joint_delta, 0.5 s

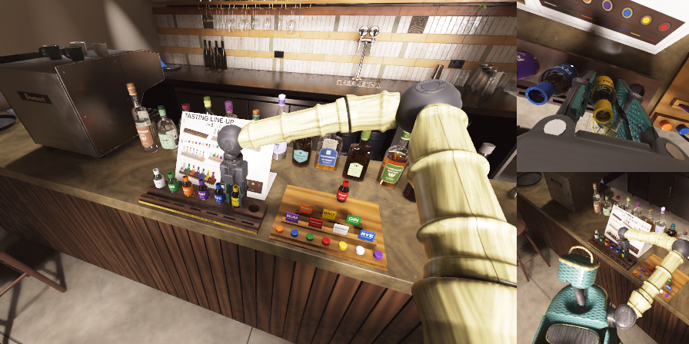R joints 111 36 62 105 104 72 -83, 730 -109 71, 0 0 -100, -57 -82 0, 35. Torso joints 671. Base. Head -16 36. Camera 134 -24 615, 78 -22 -59, -27 -96 0

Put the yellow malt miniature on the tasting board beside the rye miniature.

R497499498500497497501489 B500500500
